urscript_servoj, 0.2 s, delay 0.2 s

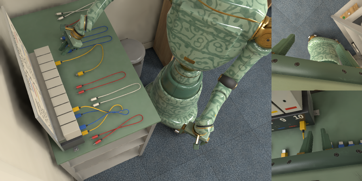R joints -22 56 17 102 41 -55 61, 410 -608 908, 60 -38 -70, -53 -85 0, 22. L joints 17 -4 -3 90 42 -128 49, 431 198 789, 0 0 -100, 0 -100 0, 110. Torso joints 383. Base. Camera 934 41 2041, -42 -16 -89, -50 87 8
servoj([-0.3871, 0.9776, 0.3022, 1.7717, 0.7178, -0.9635, 1.0604]) # right
rq_move(204) # right
servoj([0.2959, -0.0737, -0.0591, 1.5701, 0.7385, -2.2353, 0.8595]) # left
rq_move(0) # left
set_torso([0.383])
set_base([0.000, 0.000, 0.0000])

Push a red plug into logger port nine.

servoj([-0.9310, 0.9667, 0.6727, 1.7585, 0.9672, -0.5443, 0.5861]) # right
servoj([0.2960, -0.0763, -0.0574, 1.5755, 0.7391, -2.2427, 0.8618]) # left
set_torso([0.382])
set_base([0.000, 0.000, 0.0002])
